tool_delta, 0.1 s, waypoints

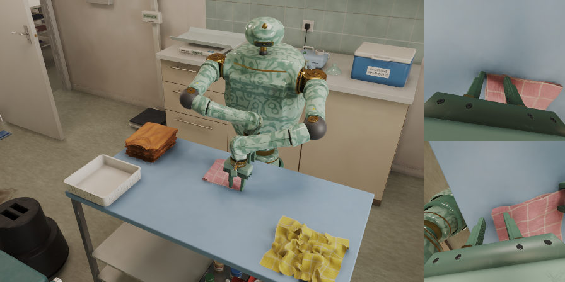R 158 959 1374, 0 100 0, -49 0 -87, 40. L 88 985 1232, -5 100 3, -87 -6 49, 42. Base. Camera 1001, -1 52 85, 100 2 0

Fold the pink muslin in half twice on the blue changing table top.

R500500499500500501500 L500500505500500500499 B500500500
